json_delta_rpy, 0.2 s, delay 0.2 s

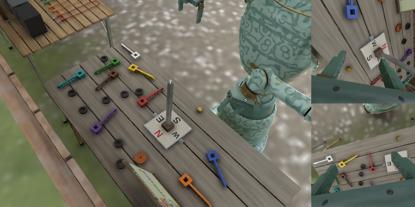R 326 -311 1141, 0 0 -100, 0 100 0, 110. L 448 96 937, 46 -19 -87, 68 -55 48, 68. Base. Camera 1069 414 1871, -35 -47 -81, -79 61 -1

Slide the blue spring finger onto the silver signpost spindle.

{"left": {"position": {"x": 12.7, "y": 17.4, "z": -27.5}, "rotation": {"roll": 8.1, "pitch": -5.8, "yaw": -13.5}}}
